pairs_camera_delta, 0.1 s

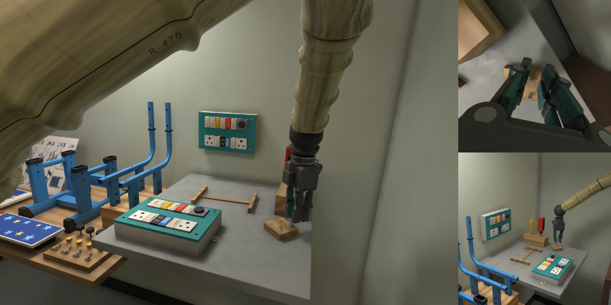R 193 172 689, -3 97 25, 32 25 -91, 22. Base. Camera 394, 3 -97 -25

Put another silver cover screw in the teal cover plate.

position x=+0 y=+16 z=+4 | base forward=+0 left=+0 turn_left=+0.0
